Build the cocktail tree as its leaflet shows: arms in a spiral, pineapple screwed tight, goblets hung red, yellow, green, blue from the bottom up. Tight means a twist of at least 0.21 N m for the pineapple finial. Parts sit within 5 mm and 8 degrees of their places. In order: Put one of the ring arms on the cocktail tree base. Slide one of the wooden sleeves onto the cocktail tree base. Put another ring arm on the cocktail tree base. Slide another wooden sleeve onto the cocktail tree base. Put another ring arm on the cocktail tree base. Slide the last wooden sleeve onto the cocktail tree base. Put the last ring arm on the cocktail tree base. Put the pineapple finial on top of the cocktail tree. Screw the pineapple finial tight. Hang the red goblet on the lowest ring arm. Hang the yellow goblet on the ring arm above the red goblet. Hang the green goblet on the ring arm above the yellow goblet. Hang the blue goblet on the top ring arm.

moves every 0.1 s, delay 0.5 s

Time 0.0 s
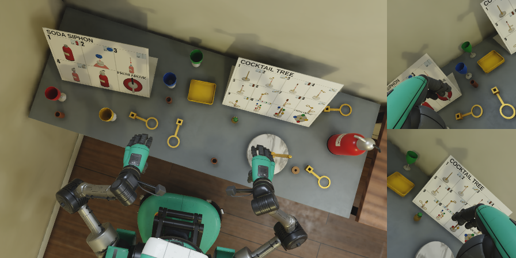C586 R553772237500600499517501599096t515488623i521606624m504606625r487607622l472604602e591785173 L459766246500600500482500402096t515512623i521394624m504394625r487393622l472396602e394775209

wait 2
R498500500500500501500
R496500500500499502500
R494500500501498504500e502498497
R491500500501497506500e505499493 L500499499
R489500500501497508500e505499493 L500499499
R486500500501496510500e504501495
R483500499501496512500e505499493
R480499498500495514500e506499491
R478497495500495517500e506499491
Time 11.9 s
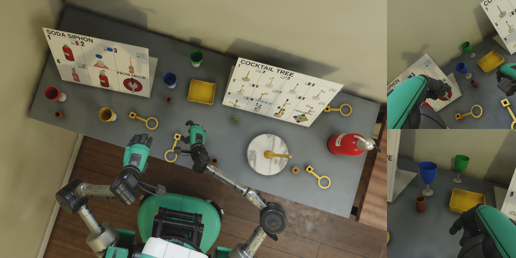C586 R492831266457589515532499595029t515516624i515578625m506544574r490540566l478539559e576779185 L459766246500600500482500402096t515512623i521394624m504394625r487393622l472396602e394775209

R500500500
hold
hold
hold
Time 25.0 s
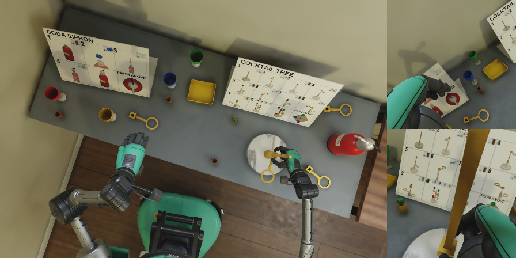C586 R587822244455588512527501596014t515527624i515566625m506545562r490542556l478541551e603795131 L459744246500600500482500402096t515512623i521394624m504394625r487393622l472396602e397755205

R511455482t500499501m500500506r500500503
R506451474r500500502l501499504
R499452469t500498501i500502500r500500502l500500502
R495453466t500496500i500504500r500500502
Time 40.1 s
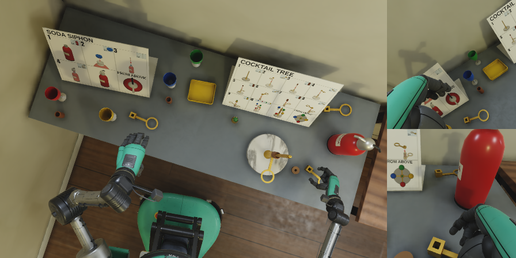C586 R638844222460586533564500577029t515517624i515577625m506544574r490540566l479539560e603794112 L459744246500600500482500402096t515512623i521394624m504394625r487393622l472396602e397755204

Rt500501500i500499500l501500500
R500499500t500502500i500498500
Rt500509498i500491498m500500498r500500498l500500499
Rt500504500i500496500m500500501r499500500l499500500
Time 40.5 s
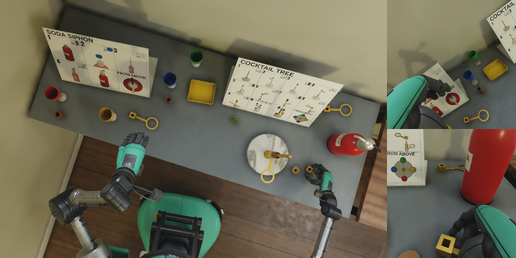C586 R636850225461586534565500576022t515521624i515574625m506544574r490540566l479539560e602798114 L459744246500600500482500402096t515512623i521394624m504394625r487393622l472396602e397755204

Rt500508500i500492500m500500501
Rt500499501i500500501r500500501l500500501
Rt501507498i501493498m500500498r500500499l501500499
Rt501514495i502487495m500500497r500500497l501501497
Rt501517494i502484495r500500497
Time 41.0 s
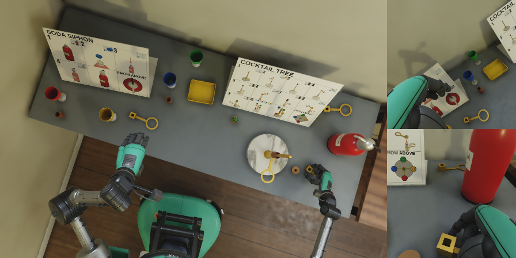C586 R636850225461586534565500576014t515527624i516568624m506544573r490540565l479539559e602798114 L459744246500600500482500402096t515512623i521394624m504394625r487393622l472396602e397755204

Rt501518494i502483495m500500497r500500497
Rm500500497r500500497l501500498
Rt502517495m500500497l501500498
Rm500500497r500500497l500500498
Rm500500497r500501497l500500498
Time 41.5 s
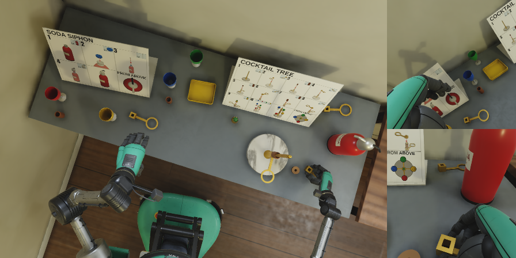C586 R636850225461586534565500576010t515529624i516565624m506544572r490540564l479540558e602798114 L459744246500600500482500402096t515512623i521394624m504394625r487393622l472396602e397755204

R500497500
R500487500m500500497r500501497l500501498
R499474500e506481496
R496460499500498499500
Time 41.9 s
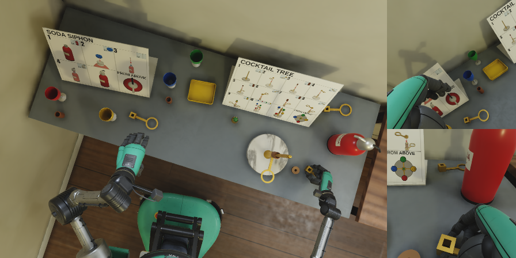C586 R636850225461586534565500576009t515530624i516565625m506544568r490540561l479540555e602798114 L459744246500600500482500402096t515512623i521394624m504394625r487393622l472396602e397755204

R491450499499496499500m500501498r500501499l500501498
R486444498499494499500
R482444498499492499500
R480445499499491499500r500501499
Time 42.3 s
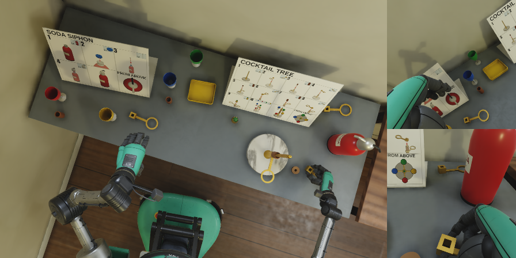C586 R636845225461586534565500576009t515530624i516565625m506544565r490541557l478541553e603795113 L459744246500600500482500402096t515512623i521394624m504394625r487393622l472396602e397755204

R480445502499490499500
R479446507498490499500
R478447511499490499500
R478447513499491499500
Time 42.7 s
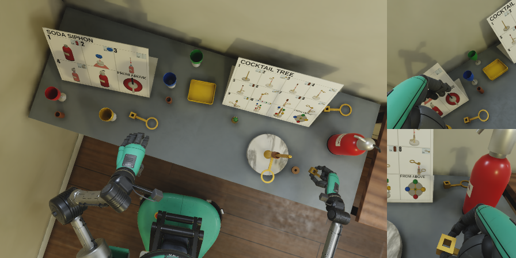C586 R631824224460587530559499581010t515530624i516565625m506545563r490542556l478542551e605786111 L459744246500600500482500402096t515512623i521394624m504394625r487393622l472396602e397755205

R478448513499492499500
R478447514499493499500
R478448514500493500500
R479447514500493500500
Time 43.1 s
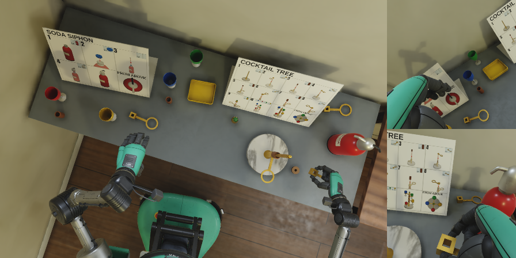C586 R622802227458588523547500588010t515530624i516565625m506545563r490543556l478542551e606773114 L459744246500600500482500402096t515512623i521394624m504394625r487393622l472396602e397755205

R479448513500494499500
R475451513500494499500
R470458514500495499500
R470474513500496500500
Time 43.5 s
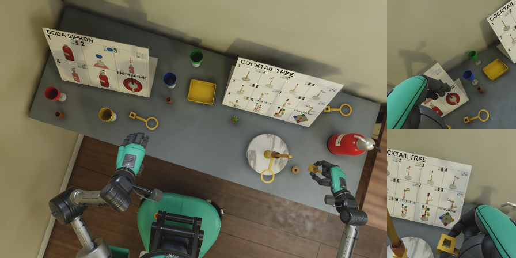C586 R613780232457589518538500593010t515530624i516565625m506545563r490543556l478542551e603753121 L459744246500600500482500402096t515512623i521394624m504394625r487393622l472396602e397755205

R473490510500498500500
R484500505
hold
hold
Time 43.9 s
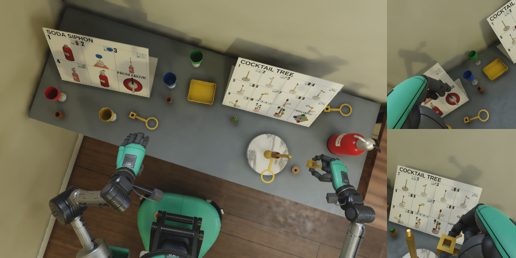C586 R603761238457589513530500596010t515530624i516565625m506545563r490543556l478542551e597741129 L459744246500600500482500402096t515512623i521394624m504394625r487393622l472396602e397755205

hold
R495502501501501500500
R489505504501501501500
R484509505502502501500
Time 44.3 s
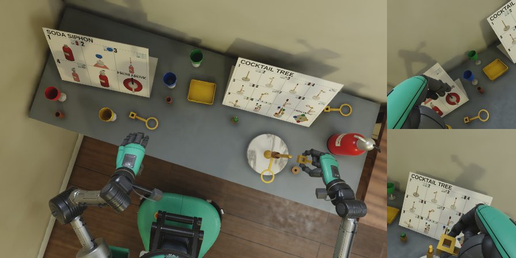C586 R596758241457589512528500596010t515530624i516565625m506545563r490543556l478542551e595738131 L459744246500600500482500402096t515512623i521394624m504394625r487393622l472396602e397755205

R483512505502502501500
R489514503
R496517501
R499527500
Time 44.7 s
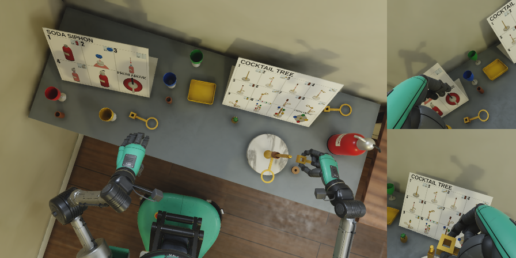C586 R594759241456589514529499596010t515530624i516565625m506545563r490543556l478542551e596738130 L459744246500600500482500402096t515512623i521394624m504394625r487393622l472396602e397755205

R500538500
R501546500
R501549500
R500550500
